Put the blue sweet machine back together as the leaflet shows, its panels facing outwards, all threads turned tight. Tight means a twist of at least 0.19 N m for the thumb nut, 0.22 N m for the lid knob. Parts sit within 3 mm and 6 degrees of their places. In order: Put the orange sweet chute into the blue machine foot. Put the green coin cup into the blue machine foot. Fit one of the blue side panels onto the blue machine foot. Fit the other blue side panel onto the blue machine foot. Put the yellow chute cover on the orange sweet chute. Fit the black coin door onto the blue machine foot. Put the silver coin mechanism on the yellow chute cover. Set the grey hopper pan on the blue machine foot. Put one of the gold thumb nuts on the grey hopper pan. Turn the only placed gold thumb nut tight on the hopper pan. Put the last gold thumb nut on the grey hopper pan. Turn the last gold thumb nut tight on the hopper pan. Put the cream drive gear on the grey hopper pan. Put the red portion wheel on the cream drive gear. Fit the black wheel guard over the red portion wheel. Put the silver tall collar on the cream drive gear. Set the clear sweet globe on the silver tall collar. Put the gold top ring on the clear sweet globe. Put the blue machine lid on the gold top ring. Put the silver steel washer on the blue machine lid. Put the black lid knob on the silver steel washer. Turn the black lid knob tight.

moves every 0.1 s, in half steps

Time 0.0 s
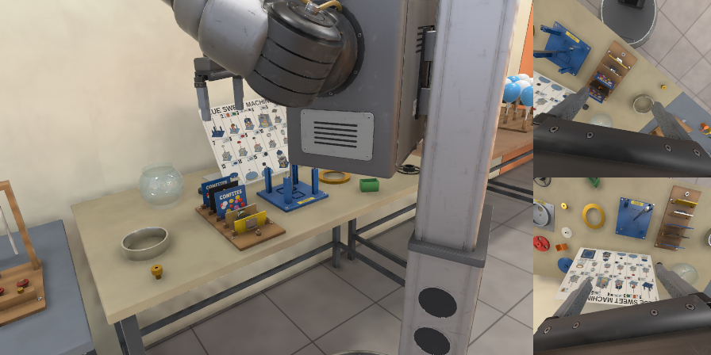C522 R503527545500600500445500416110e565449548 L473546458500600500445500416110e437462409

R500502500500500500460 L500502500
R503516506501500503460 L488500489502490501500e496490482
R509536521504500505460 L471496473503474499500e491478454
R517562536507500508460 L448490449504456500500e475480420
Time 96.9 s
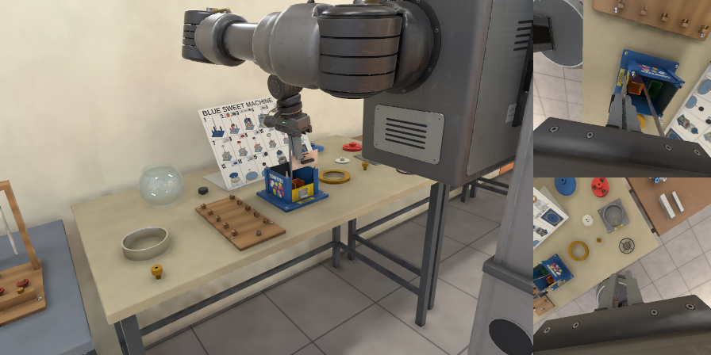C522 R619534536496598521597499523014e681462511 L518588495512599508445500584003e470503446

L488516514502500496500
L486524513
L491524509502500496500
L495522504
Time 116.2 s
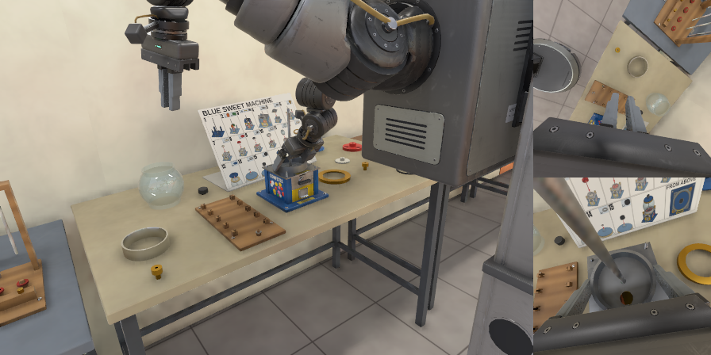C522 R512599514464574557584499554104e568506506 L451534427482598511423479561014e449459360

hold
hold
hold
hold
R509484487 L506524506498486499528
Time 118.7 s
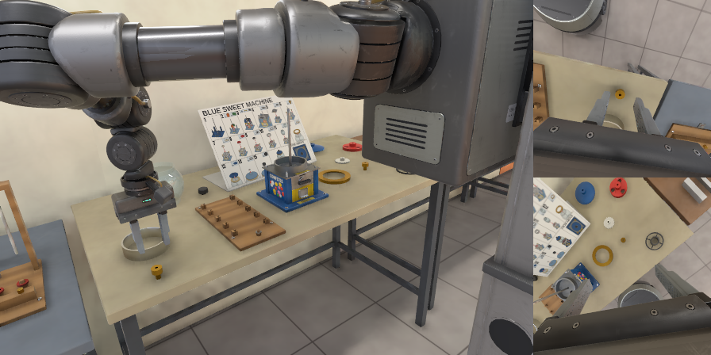C522 R592544529492595531600507504110e649457519 L434603410500600500416500446042e435506357

R609458534484534500500e625508474 L500502500500498500500
R606460530485534503500e615514471
R603462528486532504500e604522472
R585472523490528501500e580518475
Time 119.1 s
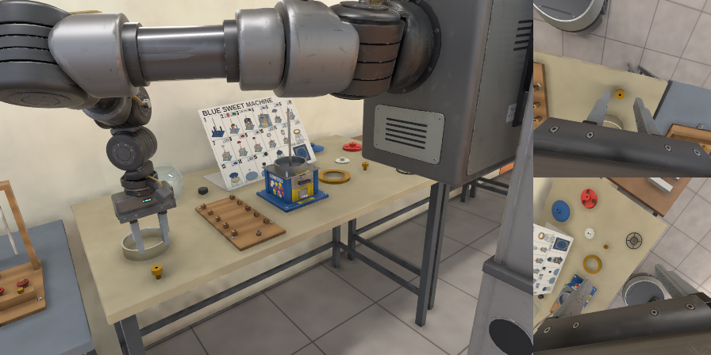C522 R613536534495597522598509481110e674459514 L435603410500600500416500445042e435505357

R564480516493520501500e554508477
R534490509496512500500e527498483
R512496504
hold
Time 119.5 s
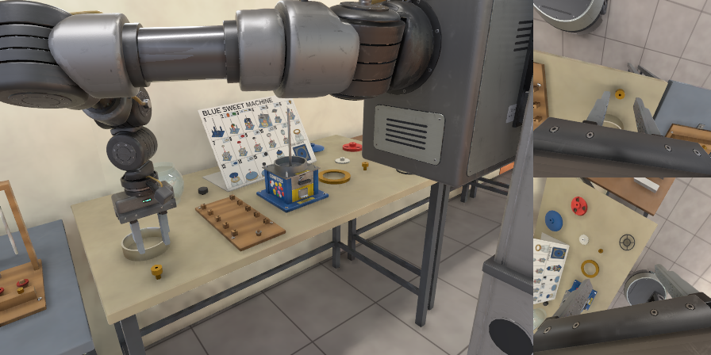C522 R619534536496598520596509474110e681461510 L434603410500600500416500445042e435506357

hold
hold
hold
hold
hold
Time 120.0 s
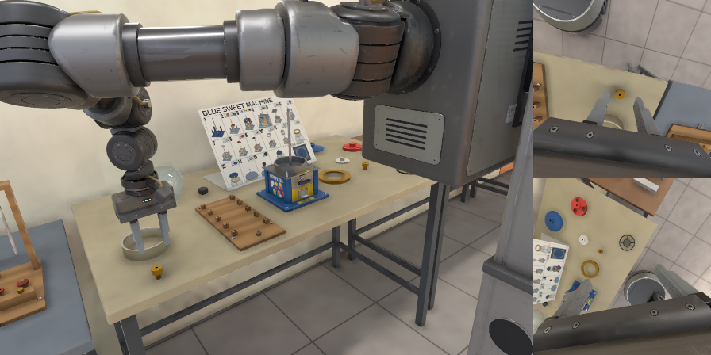C522 R619534536496598520596509474110e681460510 L435603410500600500416500445042e435506357

L496520507
L491540513e495526518
L488556518
L487560520
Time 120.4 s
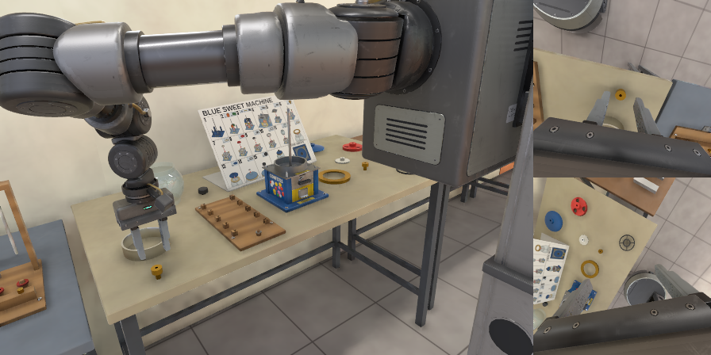C522 R619534536497598520596509474110e681460510 L433609412500600499416500445042e434509360

L488556518502502501500
L491550513
L496540507
L498532504
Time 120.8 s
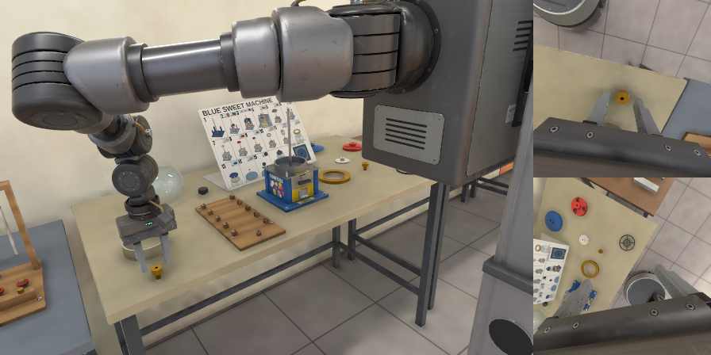C522 R619534536497598520596509474110e681460510 L431619415500600500416500446042e434514366

L500518500
L500508500
hold
hold
L500502500500500500460
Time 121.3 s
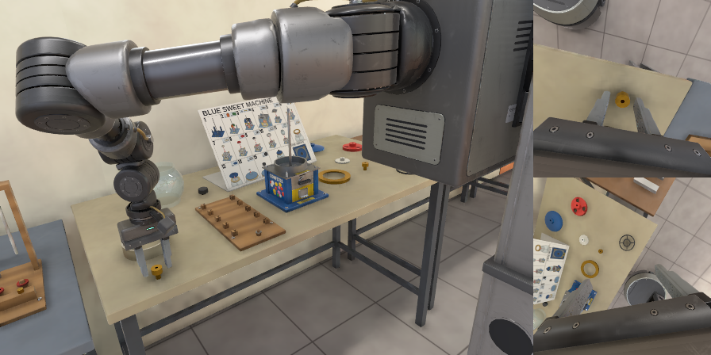C522 R619534536497598520596509474110e681460510 L431621415500600500416500446042e434515367

L500502500500500500460
L500502500500500500460
L500502500500500500463
hold
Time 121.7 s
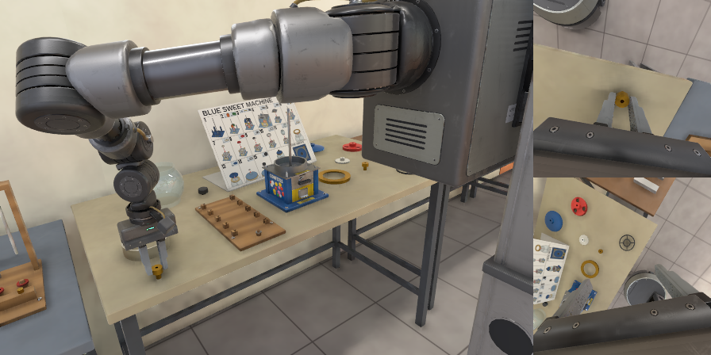C522 R619534536497598520596509474110e681460510 L431622415500600500416500446024e434515367

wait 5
L504482502
L506462506500502500500
L516446517500504500500
L528442529500506500500e498468512
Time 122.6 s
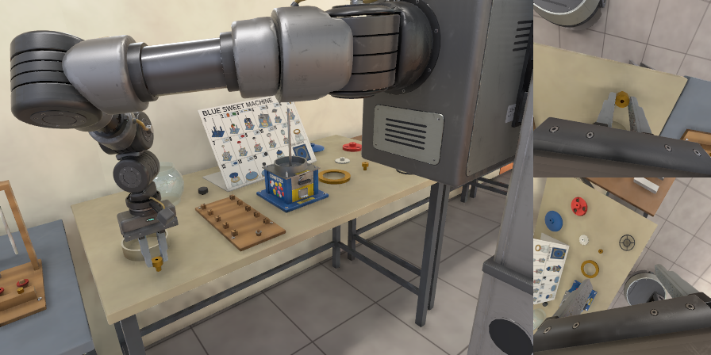C522 R619534536497598520596509474110e681460510 L432615416500600500415500447024e434513366

L540442544500508500500e499466531
L550446554498508499500
L561456567498510499500
L569462578500510500500
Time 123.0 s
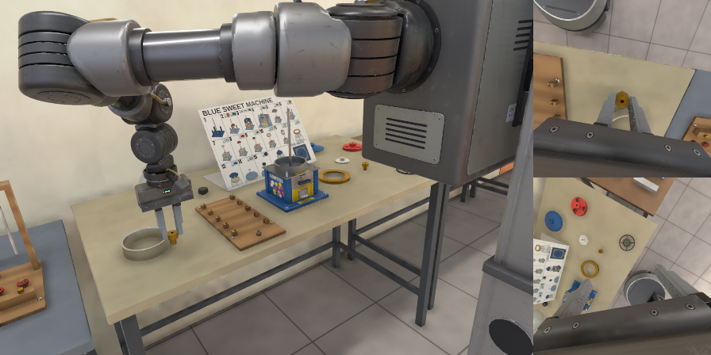C522 R619534536497598520596509474110e681460510 L442604427500600500412500452024e434507374

L575470584500510500500
L579476586500512500500e514480601
L581480585498512499500e520478606
L581480585500512500500
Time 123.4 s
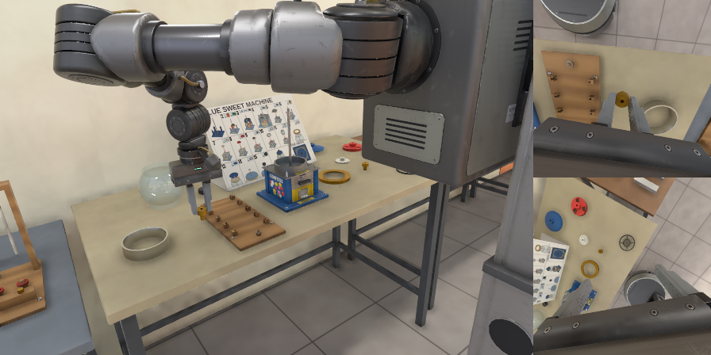C522 R619534536497598520596509474110e681460510 L457599443500600499409499459024e436503393

L581480585501510498500
L581482582501510498500
L581482582500508500500
L580480584500508500500e552484598
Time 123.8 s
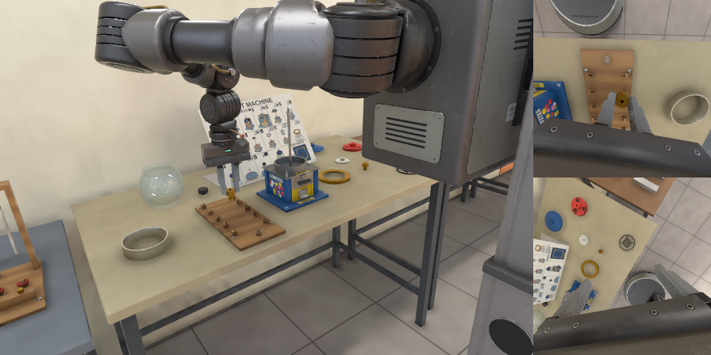C522 R619534536497598520596509474110e681460510 L473595459500600500406500465024e444501413

L581480585500508500500e559484598
L579480586e561486590
L581482587500504500500e568490589
L580486584500504500500e573494585
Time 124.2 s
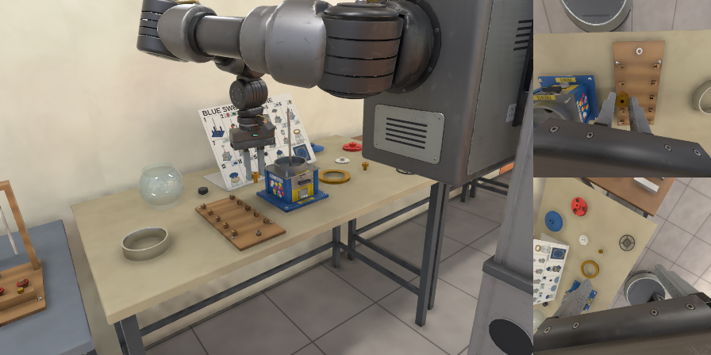C522 R619534536497598520596509474110e681460510 L489591476500600499405499468024e456499432

L580486584e577492580
L574490578e576496570
L560494562e564500555
L544496544e546498536
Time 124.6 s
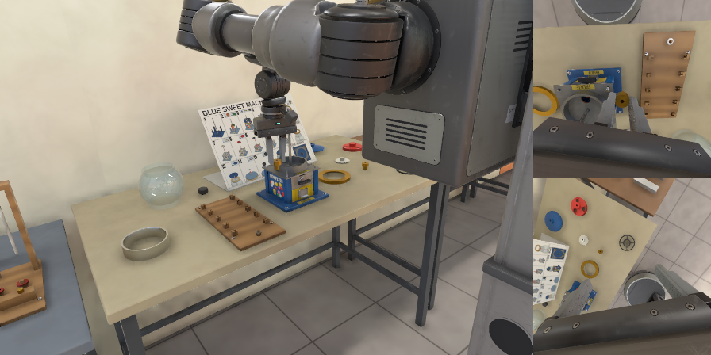C522 R619534536497598520596509474110e681460510 L504589491500600499405499470024e471498446

L523498524503498499500
L509500512
hold
hold
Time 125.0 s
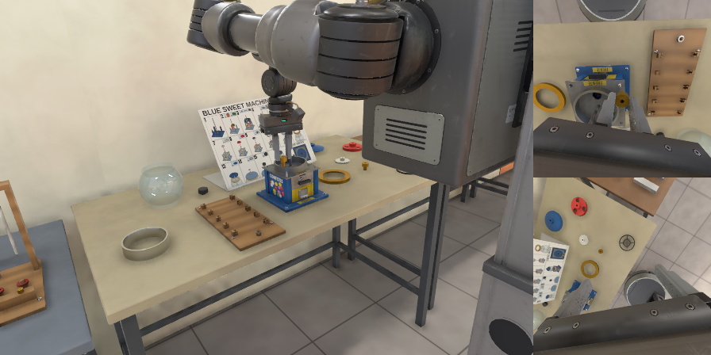C522 R619534536497598520596509474110e681460510 L507588495500600500405500469024e474498448

hold
hold
hold
hold
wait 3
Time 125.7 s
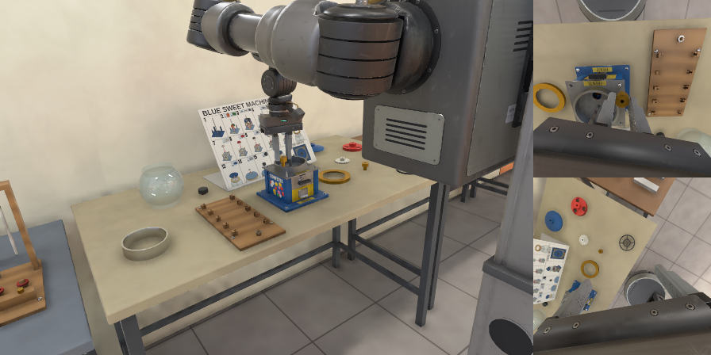C522 R619534536497598520596509474110e681460510 L507588495500600500405500469024e474498448

L509514496
L515524492
L513526493
L505518498
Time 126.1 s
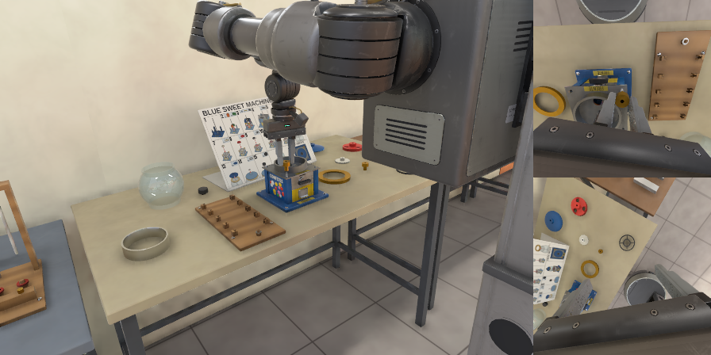C522 R619534536497598520596509474110e681460510 L509592494500600500405500469024e475500449

L500516500
L500516500
hold
hold
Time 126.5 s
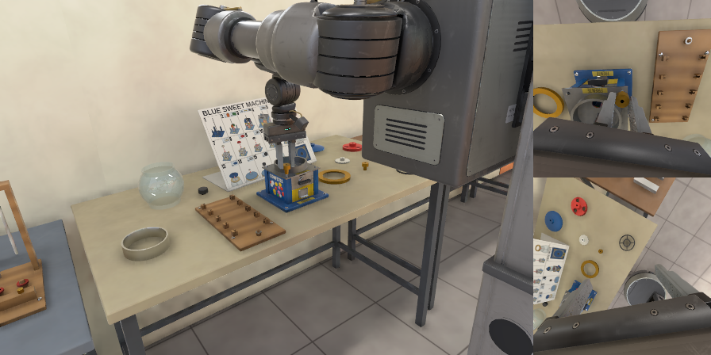C522 R619534536497598520596509474110e681460510 L509594494500600500405500469024e475502449

hold
L501504498
L499508497
L498512499
L498510499500508500500
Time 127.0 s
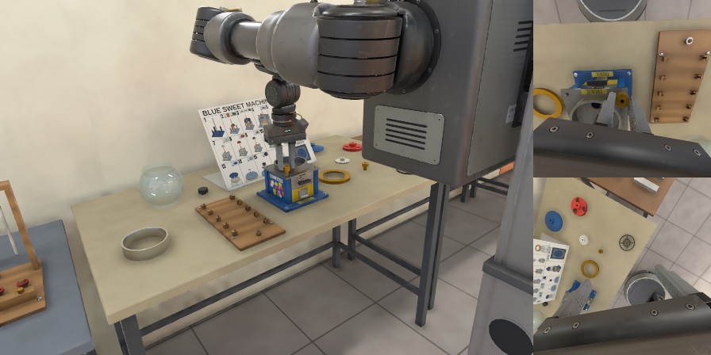C522 R619534536497598520596509474110e681460510 L509595494500600500405500469024e475503449

L500506500500544500500
L500504500500584500500
L500504500499608502500e514476508
L500504500500612500500
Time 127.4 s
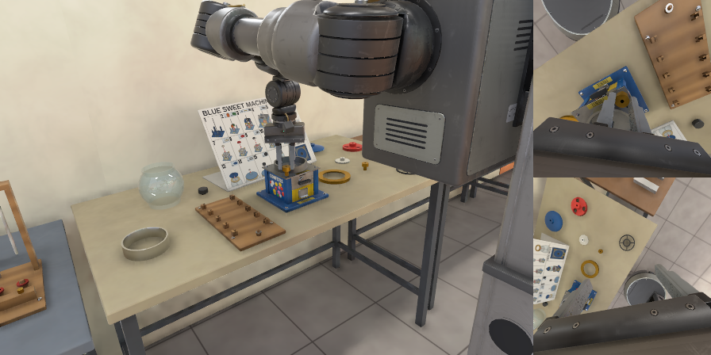C522 R619534536497598520596509474110e681460510 L509595494500600500403500524024e476501450

L500504500500614500500e515472506
L500504500500614500500
L500504500500616500500
L500504500500614500500e514470503
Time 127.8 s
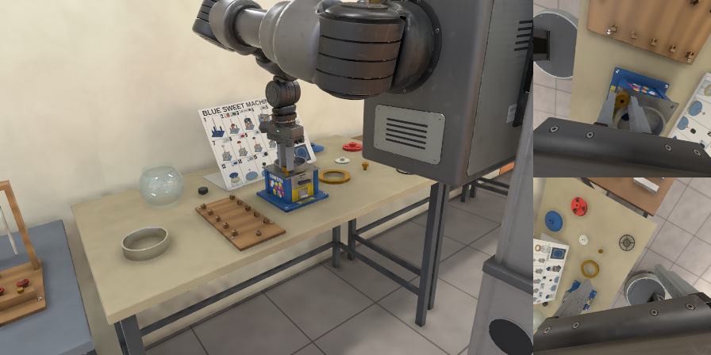C522 R619534536496598520596509474110e681460510 L509595494500600500448500585024e478495450

L498504499500614500500
L498504499502614501500
R500502500 L498504499502614501500
L500504500500612500500e510490503
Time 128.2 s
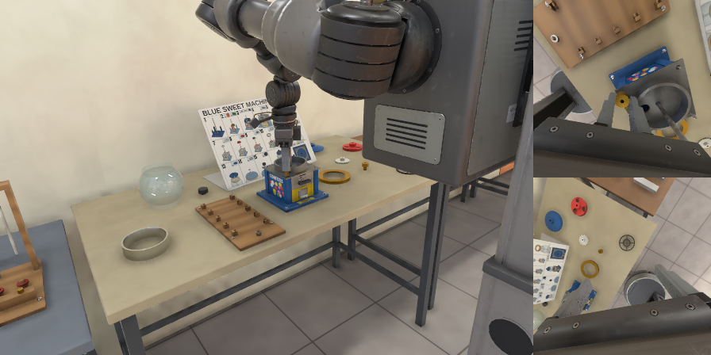C522 R619534536496598520596509474110e681460510 L509595494500600500522500598023e481490451

L500504500499614502500e504500502
L500504500502614501500
L500504500500614500500e496500498
L500504500500614500500
